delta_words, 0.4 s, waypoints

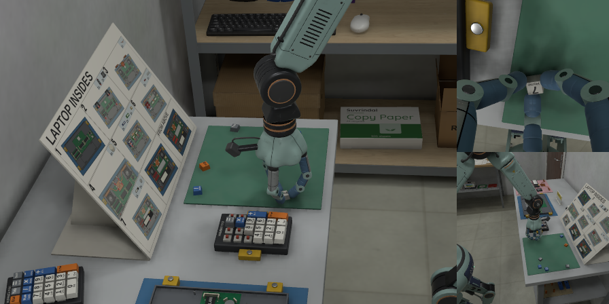R 29 939 1143, 1 100 0, 44 0 90, 16, tips 0 -16 147, 15 8 147, -13 7 147. Base. Camera 960, -5 59 81, 100 8 0

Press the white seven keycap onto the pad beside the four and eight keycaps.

R up 12 tipaway 0 close 14t500502500i497498498m503498499 B501501500
